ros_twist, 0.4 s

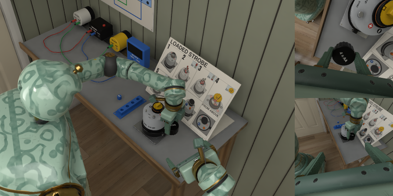R 459 -114 326, 4 85 -53, 96 12 26, 110. L 532 132 137, 1 -1 -100, 81 59 0, 56. Base. Camera 127 -622 1186, 25 64 -72, 94 -35 1

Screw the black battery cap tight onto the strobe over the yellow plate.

right_twist: {linear: {x: 0.000, y: 0.000, z: 0.000}, angular: {x: 0.00, y: 0.00, z: 0.00}}
right_gripper: {position: 0.110}
left_twist: {linear: {x: -0.015, y: 0.195, z: 0.110}, angular: {x: 0.02, y: 0.01, z: 0.94}}
left_gripper: {position: 0.045}
cmd_vel: {linear: {x: 0.000, y: 0.000}, angular: {z: 0.000}}
